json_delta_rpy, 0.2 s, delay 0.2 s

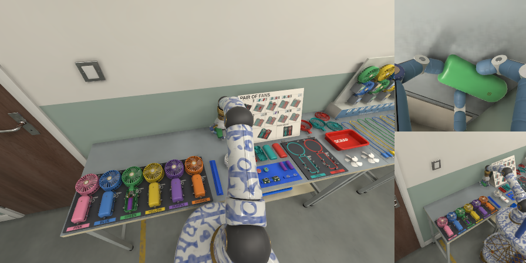R 652 -153 3, 1 -2 -100, 100 0 1, 49, tips 0 -32 135, 28 16 133, -28 16 134. Base. Camera 19 134 730, 68 -14 -72, -20 -98 0

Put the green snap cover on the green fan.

{"arm": {"position": {"x": -1.1, "y": 1.3, "z": 27.6}, "grip": 0.24}}
